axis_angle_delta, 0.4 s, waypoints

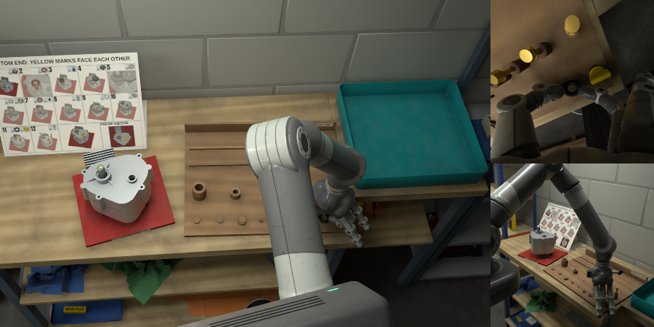R 507 -199 25, 1 0 -100, -67 -75 -1, 23, tips 0 -26 158, 30 115 165, 0 21 160, -30 118 162. Base. Camera -160 240 1441, 52 -15 -84, -21 -98 4

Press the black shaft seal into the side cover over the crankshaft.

position: 0.0 0.0 0.2; rotation: -0.31 0.70 0.64 0.6; gripper: 0.8; thumb: 0.0 0.5 -0.2; index: 0.0 -1.1 0.7; middle: 0.0 -0.7 -0.3; ring: 0.0 -1.3 0.9
